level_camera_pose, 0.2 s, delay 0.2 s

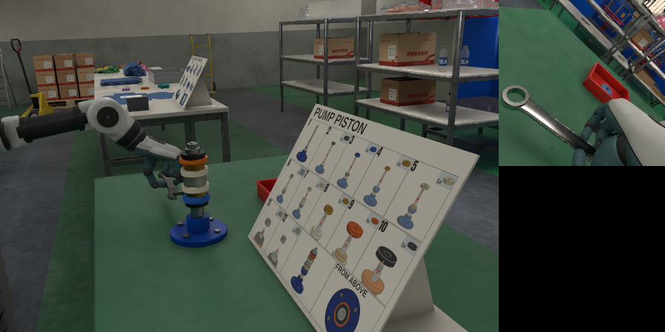R -194 347 1008, 11 99 0, 93 -10 36, 6, tips 18 32 106, 18 61 108, 7 44 63, -10 42 56, -22 42 51. Base. Camera 1209, -1 29 96, 100 4 0
R452587502511599500593490536006t500500500i500500500m500500500r500500500l500500500 B500500500

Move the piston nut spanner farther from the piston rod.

R459593505512599497595490531000t500506496i502491495r499501500
